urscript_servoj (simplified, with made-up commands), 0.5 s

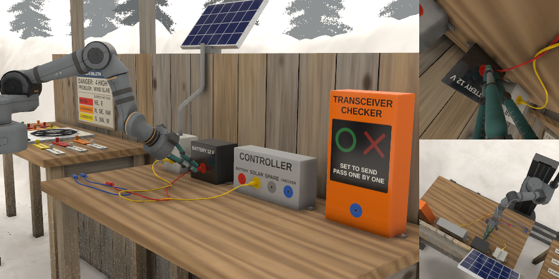R joints -31 78 63 101 114 49 -87, 683 -208 58, 80 -6 -60, -60 4 -80, 9. Torso joints 793. Base. Camera -397 -1595 452, 63 76 -16, 77 -64 0
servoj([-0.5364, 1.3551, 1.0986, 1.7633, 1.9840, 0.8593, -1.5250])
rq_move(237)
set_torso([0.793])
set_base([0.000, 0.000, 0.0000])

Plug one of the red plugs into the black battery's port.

servoj([-0.5355, 1.3537, 1.1022, 1.7585, 1.9869, 0.8574, -1.5245])
rq_move(254)
set_base([0.000, 0.000, -0.0002])
